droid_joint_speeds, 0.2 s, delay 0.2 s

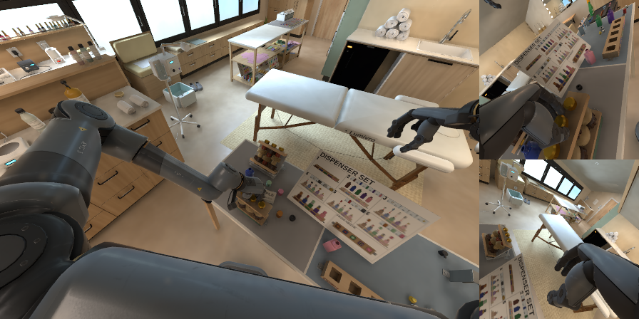R joints 56 117 -60 127 89 -42 32, 523 -389 1316, 0 0 -100, 100 9 0, 40, tips 16 19 124, 26 75 124, 6 75 125, -13 40 67. L joints 73 53 -116 118 9 -22 68, 405 3 1026, 0 0 -100, -41 91 0, 22, tips 17 -26 123, 25 -64 124, 6 -66 125, -13 -40 60. Torso joints 902. Base. Camera 125 12 1649, 60 10 -80, 17 -99 0

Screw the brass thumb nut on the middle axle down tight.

[0.00, -0.02, -0.01, -0.03, 0.01, 0.00, -0.03, 0.58, 0.000, 0.000, 0.000, 0.000, 0.000, 0.000, 0.000, 0.000, 0.000, 0.000, 0.000, 0.000, 0.07, -0.05, -0.05, -0.05, 0.05, 0.08, -0.06, 0.71, 0.000, 0.011, 0.001, 0.000, -0.010, 0.000, 0.000, -0.011, 0.001, 0.000, 0.000, 0.000, 0.000, 0.000, 0.000, 0.00]
